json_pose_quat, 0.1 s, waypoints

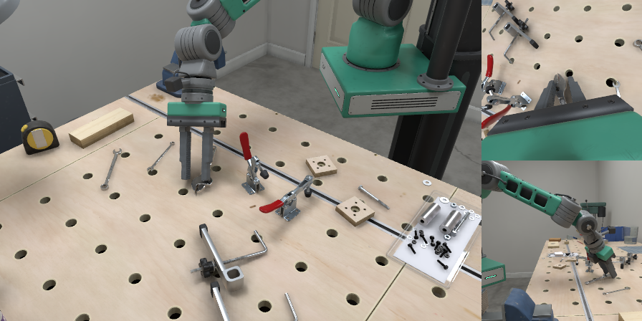R 561 446 25, 8 57 -82, 95 -29 -11, 31. Camera 508 1107 566, -5 -79 -61, -100 7 -1
{"arm": {"position": [0.561, 0.446, 0.025], "rotation": [0.219, -0.778, -0.553, -0.204], "gripper": 0.031}}

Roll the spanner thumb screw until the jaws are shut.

{"arm": {"position": [0.561, 0.447, 0.027], "rotation": [0.215, -0.779, -0.553, -0.202]}}
